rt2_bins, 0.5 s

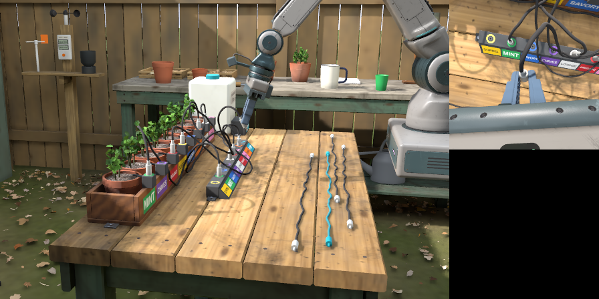R 579 110 190, 29 8 -95, 29 -96 1, 12. Base. Camera 325 1576 487, 20 -95 -25, -98 -21 1

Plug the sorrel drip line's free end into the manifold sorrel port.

0 143 194 85 148 59 110 255 128 128 128
